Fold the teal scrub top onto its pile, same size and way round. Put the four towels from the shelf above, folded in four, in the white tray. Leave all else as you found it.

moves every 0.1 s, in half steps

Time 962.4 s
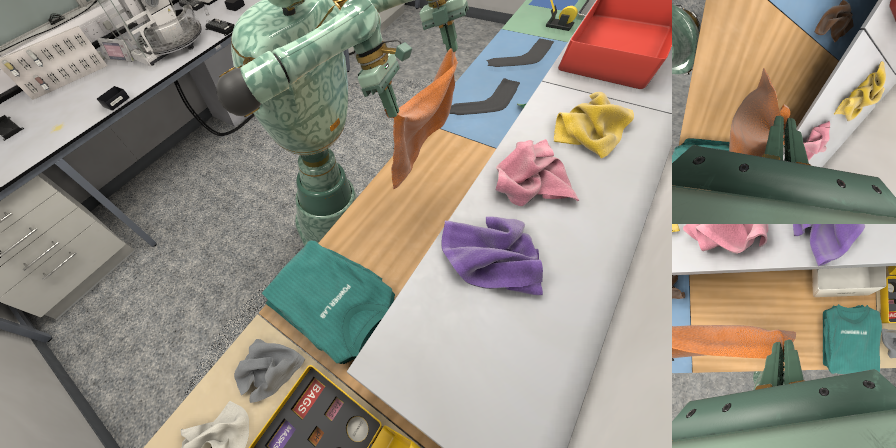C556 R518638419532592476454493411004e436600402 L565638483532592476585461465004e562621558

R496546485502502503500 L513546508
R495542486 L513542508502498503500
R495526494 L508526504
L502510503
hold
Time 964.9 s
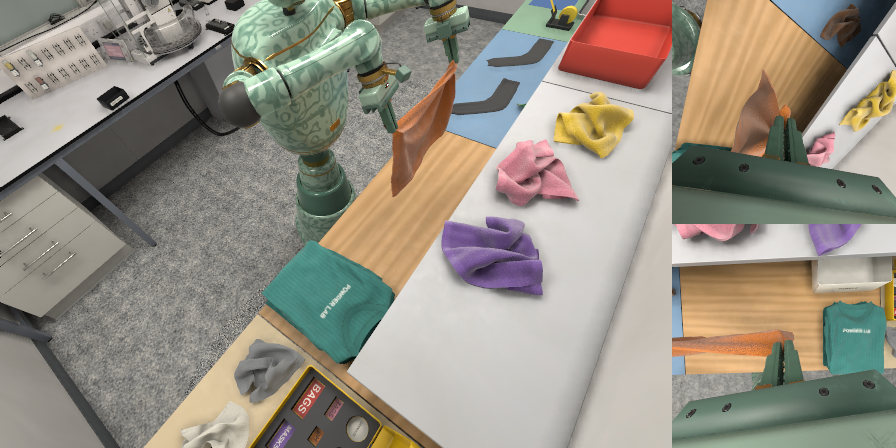C556 R517647416530593477454493412004e435604399 L568647484530593478587464466004e564628560

hold
hold
hold
hold
hold
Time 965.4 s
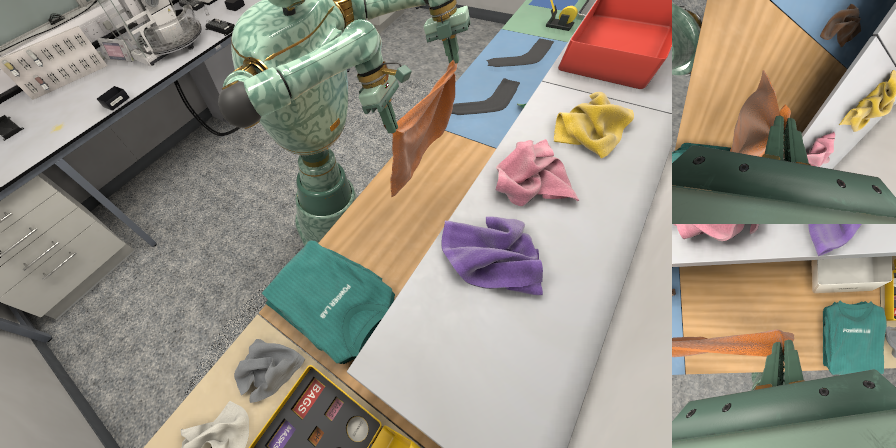C556 R517647416530593477454493412004e435604399 L568647484530593478587464466004e564628560

hold
hold
hold
hold
hold
hold
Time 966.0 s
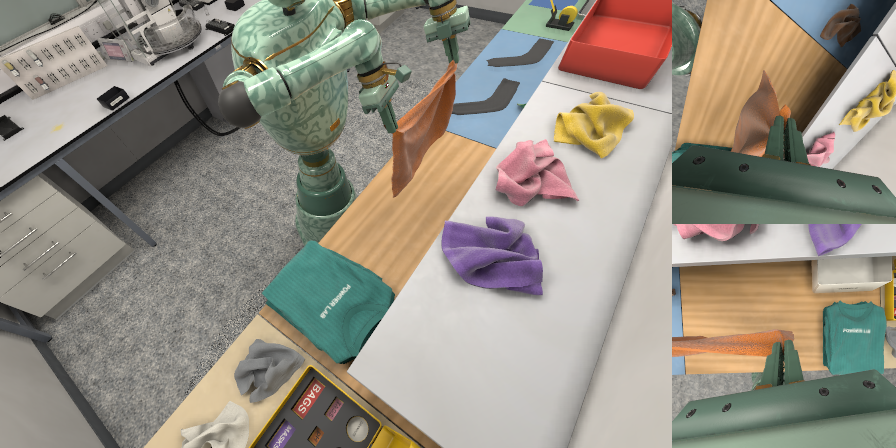C556 R517647416530593477454493412004e435604399 L568647484530593478587464466004e564628560

hold
hold
hold
hold
hold
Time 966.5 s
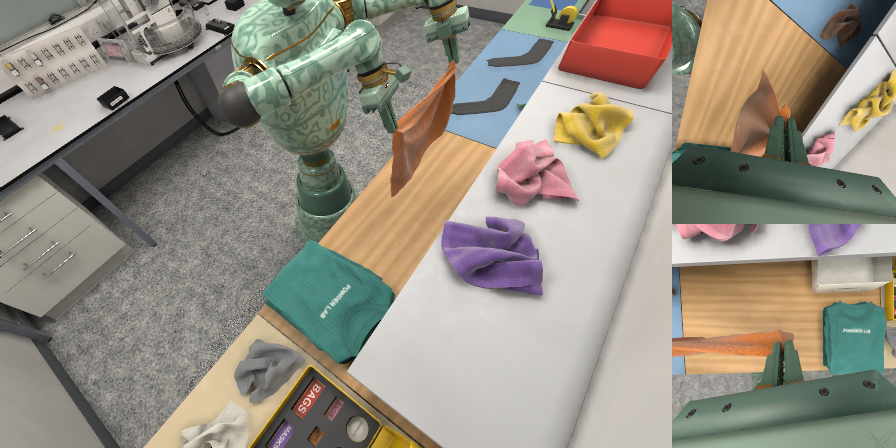C556 R517647416530593477454493412004e435604399 L568647484530593478587464466004e564628560

hold
R480500513502500503500 L481500514502500503500
R462500526505500506500 L463500527505500506500
R452500533506500508500 L452496536506500508500
R451500534506502508500 L452498536506500508500
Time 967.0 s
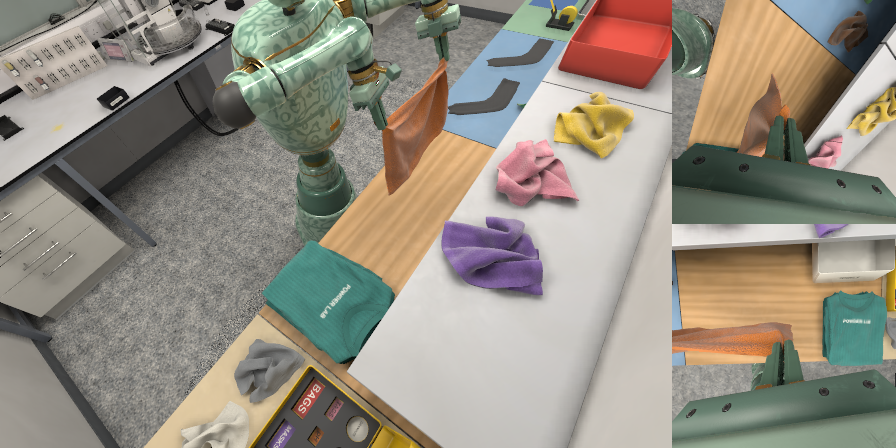C556 R510647421527594480454494411004e432604398 L561647489527594480588468466004e563625564

R452502533507502510500 L455498536506500508500
R454502532506500511500 L456500535507500510500
R454500532504500509500 L455498533506500511500
R457500532505500506500 L457498532506500508500
R471500522504500505500 L471498522505500506500
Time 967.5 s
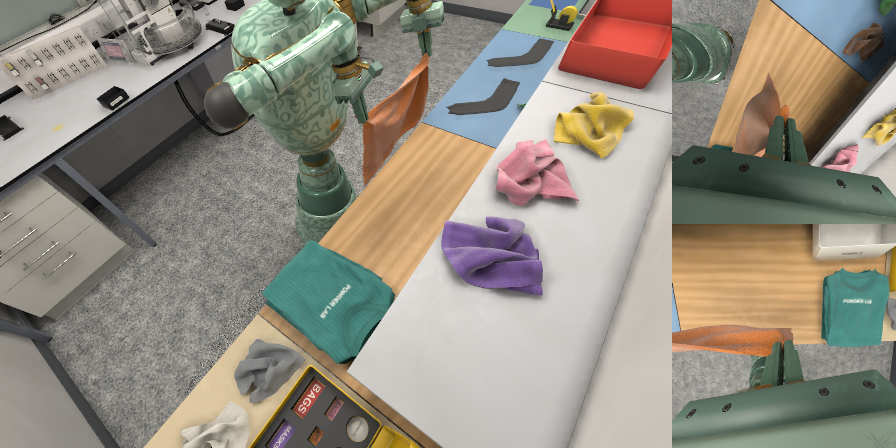C556 R498648430520597485455496411004e428603398 L549647498520597485590475464004e562620570

hold
L500500500501500502500
hold
hold
hold
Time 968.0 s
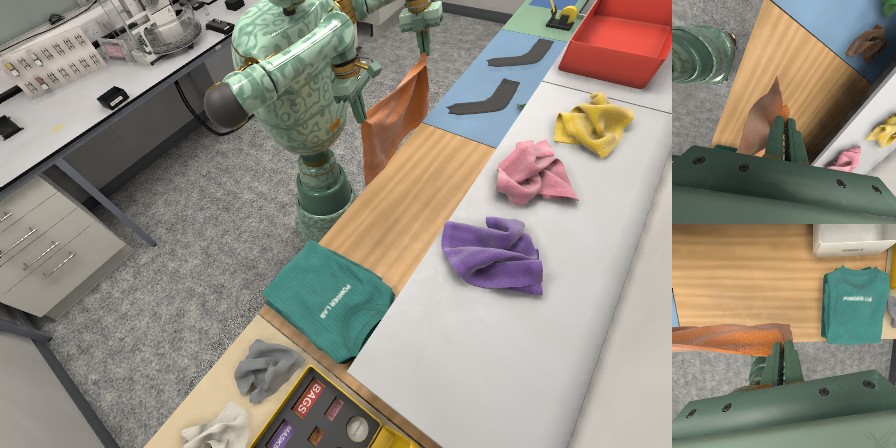C556 R498648430519597485455495411004e428603398 L549647498519597486590477464004e562619570

hold
L497498500
hold
hold
hold
